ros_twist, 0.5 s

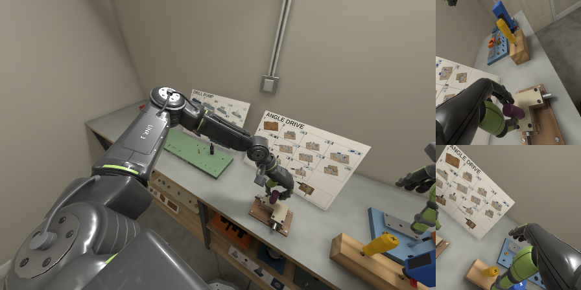R 457 -193 314, 0 0 -100, 100 0 0, 96, tips 15 -12 123, 21 106 124, 4 106 125, -13 107 122, -28 104 102. L 465 45 109, 0 1 -100, -35 94 1, 25, tips 15 -23 124, 23 -64 125, 7 -62 125, -10 -41 66, -21 -39 60. Base. Head 36 40. Camera 93 48 606, 62 45 -64, 58 -81 0

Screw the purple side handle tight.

right_twist: {linear: {x: -0.001, y: -0.001, z: 0.000}, angular: {x: 0.00, y: 0.00, z: 0.00}}
right_gripper: {position: 0.096}
right_thumb: {thumb_x: 0.000, thumb_y: 0.000, thumb_z: 0.000}
right_index: {index_x: 0.000, index_y: 0.000, index_z: 0.000}
right_middle: {middle_x: 0.000, middle_y: 0.000, middle_z: 0.000}
right_ring: {ring_x: 0.000, ring_y: 0.000, ring_z: 0.000}
right_little: {little_x: 0.000, little_y: 0.000, little_z: 0.000}
left_twist: {linear: {x: 0.000, y: 0.002, z: 0.000}, angular: {x: 0.00, y: 0.00, z: -0.41}}
left_gripper: {position: 0.006}
left_thumb: {thumb_x: 0.001, thumb_y: -0.015, thumb_z: -0.002}
left_index: {index_x: -0.001, index_y: 0.012, index_z: -0.002}
left_middle: {middle_x: -0.002, middle_y: 0.006, middle_z: -0.003}
left_ring: {ring_x: 0.000, ring_y: 0.000, ring_z: -0.010}
left_little: {little_x: 0.003, little_y: 0.000, little_z: -0.006}
cmd_vel: {linear: {x: 0.000, y: 0.000}, angular: {z: 0.000}}
head: {pan: 0.00, tilt: 0.00}
